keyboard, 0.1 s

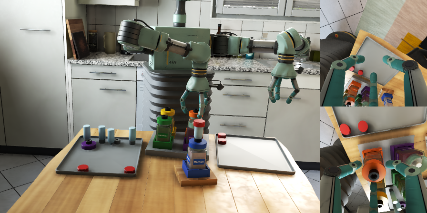R 163 384 1250, 0 100 0, -74 0 -68, 65, tips 0 -40 146, 35 20 146, -35 21 146. L 502 316 1253, 0 100 0, 82 0 -57, 49, tips 0 33 147, 28 -16 147, -28 -16 146. Base. Camera 525, 1 28 96, 100 -4 0

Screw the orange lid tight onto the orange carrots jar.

L> x1
